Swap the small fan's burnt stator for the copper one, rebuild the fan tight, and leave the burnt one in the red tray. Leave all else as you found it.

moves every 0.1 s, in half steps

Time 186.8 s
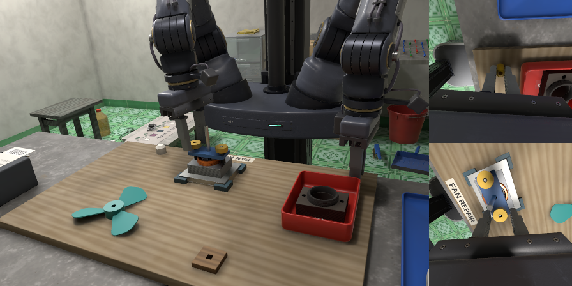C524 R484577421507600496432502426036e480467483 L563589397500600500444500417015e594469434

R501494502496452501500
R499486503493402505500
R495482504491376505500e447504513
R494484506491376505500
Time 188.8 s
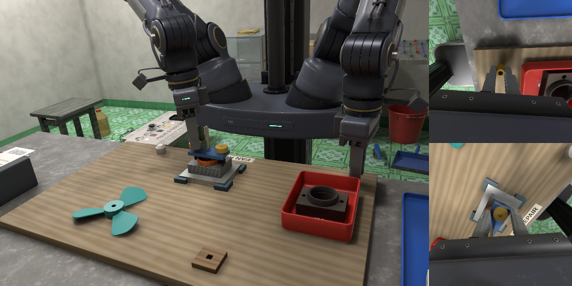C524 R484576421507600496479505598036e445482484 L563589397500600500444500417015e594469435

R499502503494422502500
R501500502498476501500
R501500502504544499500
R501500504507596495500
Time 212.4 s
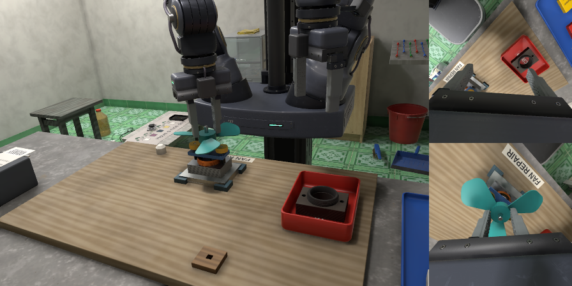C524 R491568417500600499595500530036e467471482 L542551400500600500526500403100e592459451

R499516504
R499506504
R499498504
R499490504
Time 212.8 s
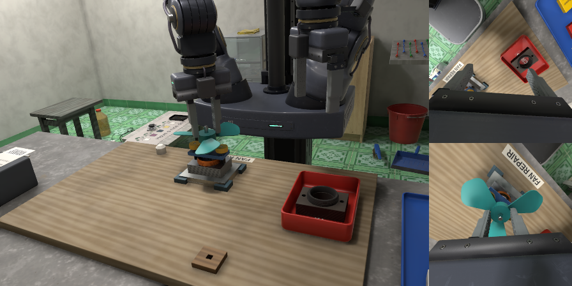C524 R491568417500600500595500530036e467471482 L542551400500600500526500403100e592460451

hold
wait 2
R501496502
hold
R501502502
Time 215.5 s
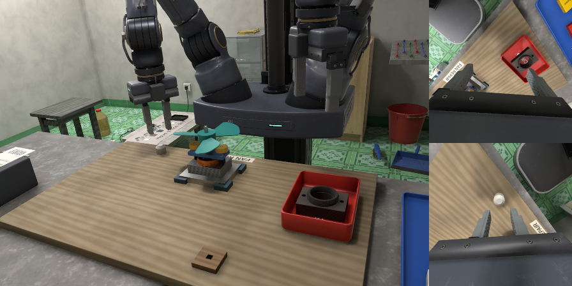C524 R459579452500600500589500546036e454464508 L542551400500600500526500403100e592459451

R487534517
R498514505
R501504502500500500500
hold
hold
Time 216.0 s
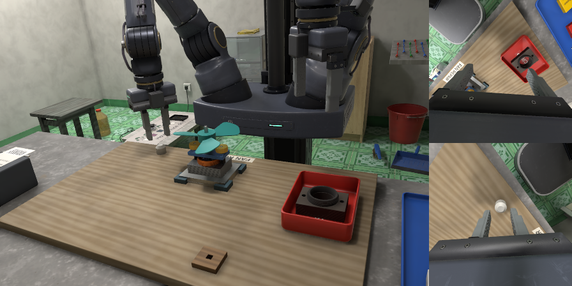C524 R458582453500600500589500546036e452465506 L542551400500600500526500403100e592459451

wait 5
R503514501
R503530501
R501540502
R501538502
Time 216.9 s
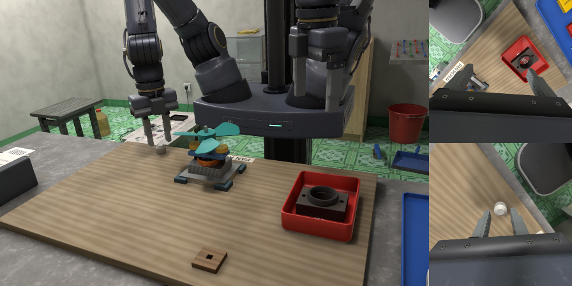C524 R459587453500600500589500546036e452467502 L542551400500600500526500403100e592459451

R501530502
R501522502
R501512502
R501506502
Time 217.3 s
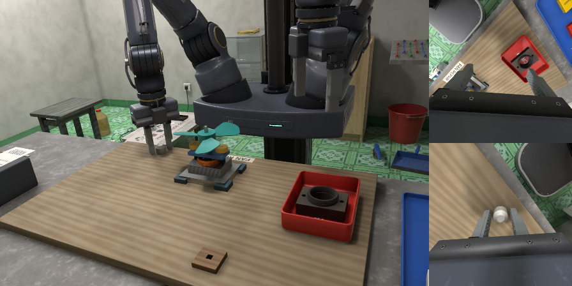C524 R459592453500600500589500546036e451469498 L542551400500600500526500403100e592459451

hold
hold
R501500502500500500477
hold
hold
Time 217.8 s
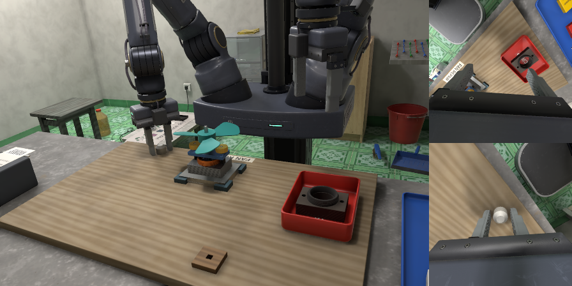C524 R459593453500600500589500546031e451470498 L542551400500600500526500403100e592459451

hold
hold
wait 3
R501488502
R502474499
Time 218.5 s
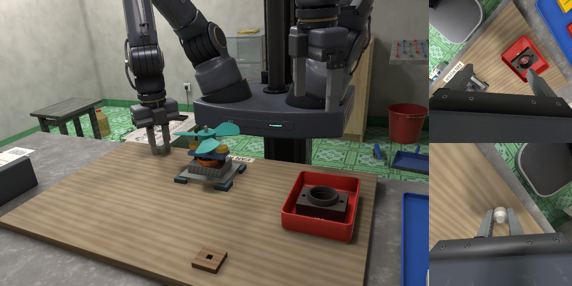C524 R459592453500600500589500546024e451469498 L542551400500600500526500403100e592459451

R512444487500496500500
R528418473500492500500
R544400456500490500500
R554400444500488500500
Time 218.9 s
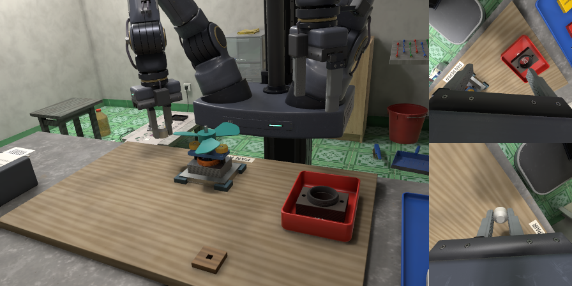C524 R463577448500600500587500550024e454465505 L542551400500600500526500403100e592459451

R563408433500486500500
R571416425500484500500
R579434418500482500500
R582448415500480500500
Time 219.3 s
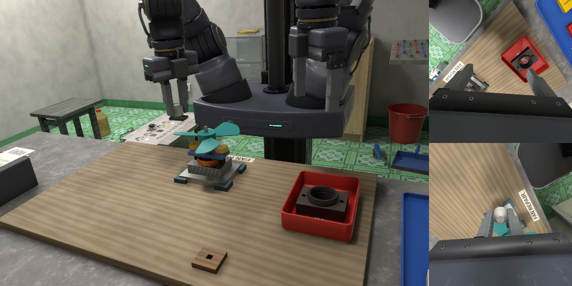C524 R477560433500600500581500559024e459464500 L542551400500600500526500403100e592459451

R575462420500482500500
R566470429500484500500
R545484454500488500500
R526496473
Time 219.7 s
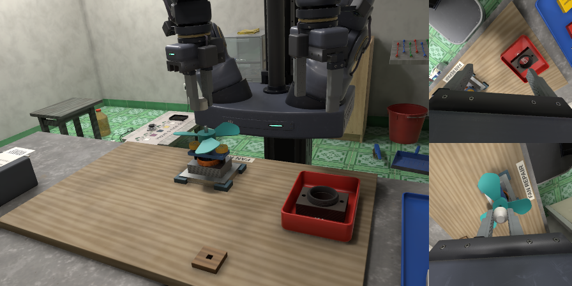C524 R490554418499600501573500568024e465468487 L542551400500600500526500403100e592459451

R509502490497498499500
hold
R499498503
hold
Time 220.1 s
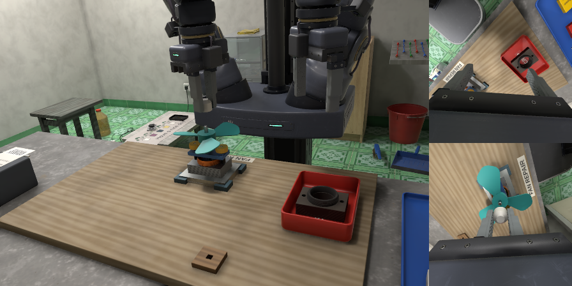C524 R492554417500600500573500569024e465469486 L542551400500600500526500403100e592459451

R501502502
R497516503
R494532506
R494538506
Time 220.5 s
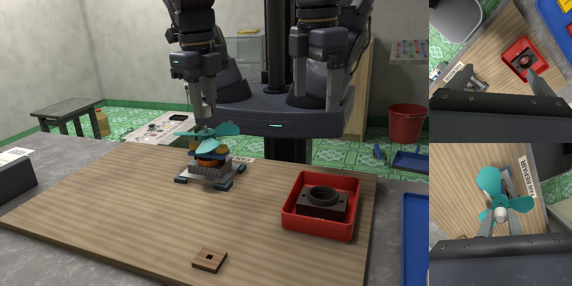C524 R491559417500600500573500569024e465469485 L542551400500600500526500403100e592459451

R498536505
R499524503
R499512503
R499504503
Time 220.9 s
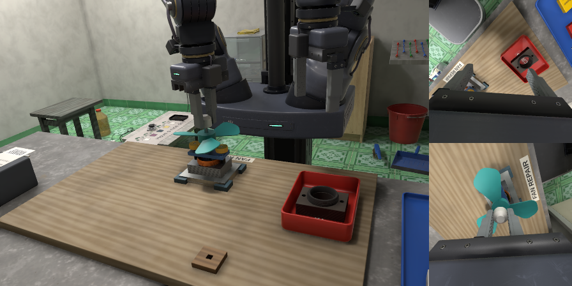C524 R491563417500600500573500569024e465471484 L542551400500600500526500403100e592459451

R501506502e494508494
R501514502
R501522502
R501528502
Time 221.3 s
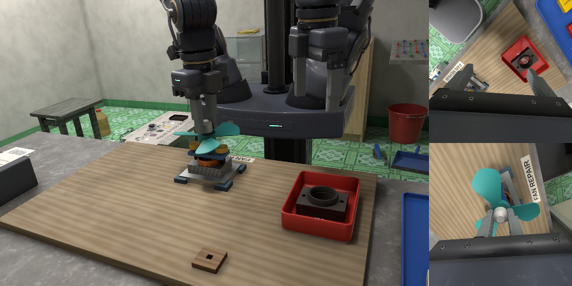C524 R491566417500600500573500569024e464472482 L542551400500600500526500403100e592459451

R501526502
R499526504
hold
hold
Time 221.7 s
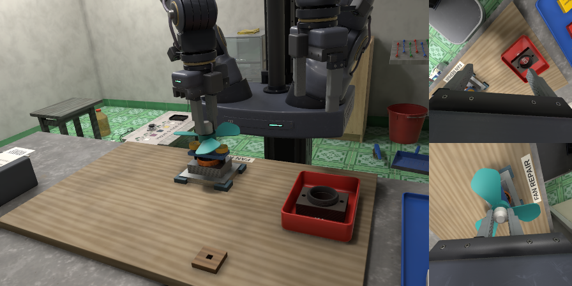C524 R491567417500600499573501569024e464472482 L542551400500600500526500403100e592459451

hold
R499516503
R499506503
R499498503
R499490504
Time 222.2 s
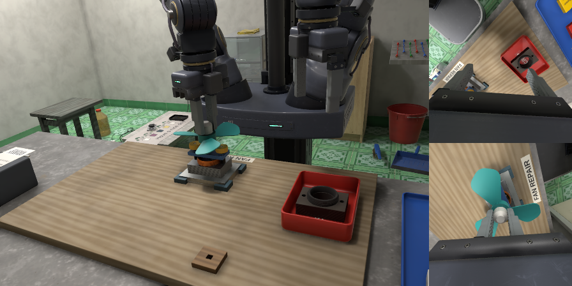C524 R491567417500600500573500569024e464473482 L542551400500600500526500403100e592460451

hold
hold
hold
R501496502
hold
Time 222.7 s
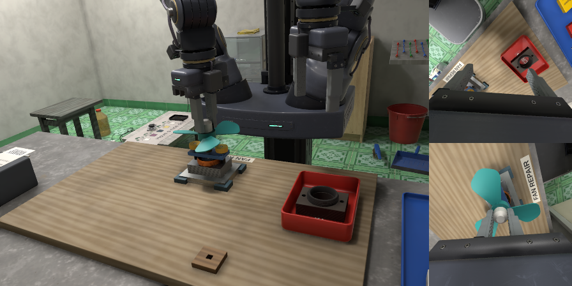C524 R491566417500600500573500569024e464472483 L542551400500600500526500403100e592459451

R501502502
R501508502500500500511
hold
R499502503
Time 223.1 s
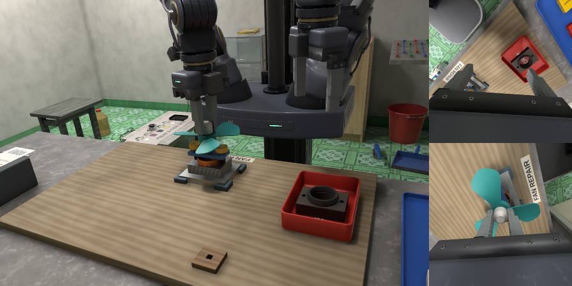C524 R491567417500600500573500569025e464472482 L542551400500600500526500403100e592459451

hold
hold
hold
R501498502
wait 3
R499472503
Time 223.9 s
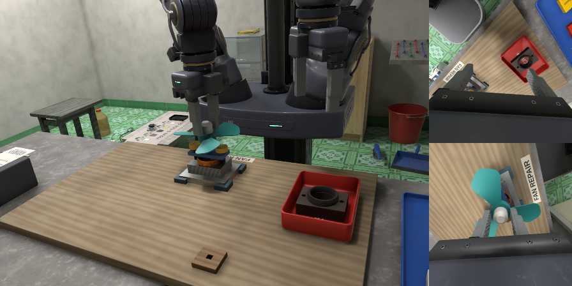C524 R491567417500600500573500569035e464472482 L542551400500600500526500403100e592459451

R498446505500500500507
R484436514500504500500
R463448528500510500522
R434466547500516500500
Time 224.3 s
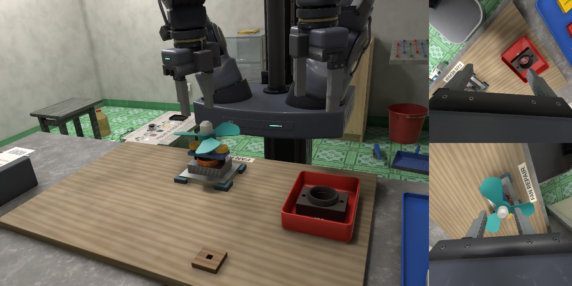C524 R486555421500600500576500565057e463468489 L542551400499600500526500403100e592459451

R413480564500522500521
R401488572500526500500
R399488573500526500515
R399488573500526500500
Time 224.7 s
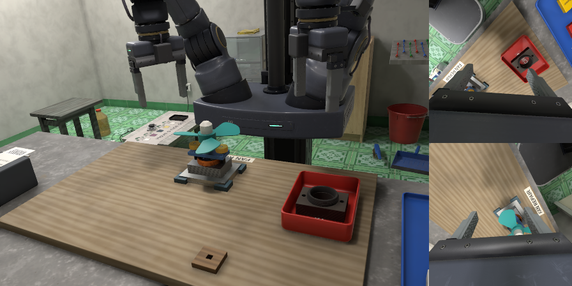C524 R466553435500600499586500551086e457463505 L542551400500600500526500403100e592459451

R400488570500524500511
R413490564501522502500
R431492551501518502503
R452494537502514499500
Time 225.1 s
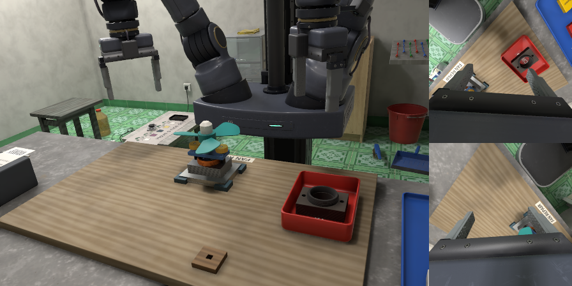C524 R449551446500600499592500538100e456461518 L542551400500600500526500403100e592459451

R470496524500508500500
R485498512
R496498506
hold
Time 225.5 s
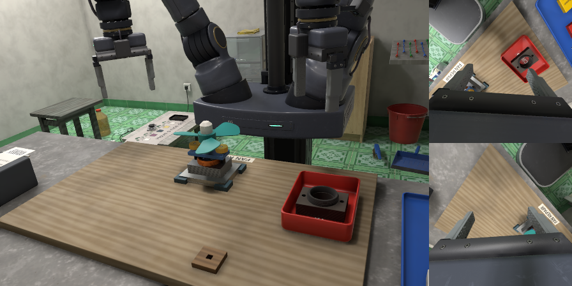C524 R446551449500600499593500536100e456461520 L542551400500600500526500403100e592459451

hold
hold
hold
hold
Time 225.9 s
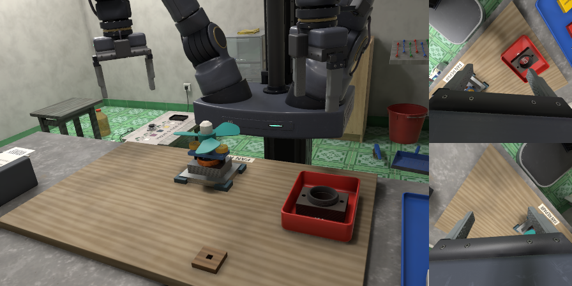C524 R446551448500600500593500536100e456461520 L542551400500600500526500403100e592459451

hold
hold
hold
hold
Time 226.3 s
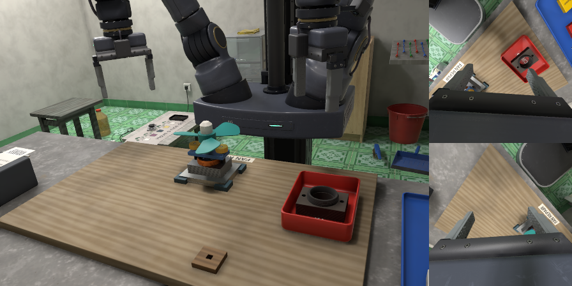C524 R446551448500600500593500536100e456461520 L542551400500600500526500403100e592459451

done
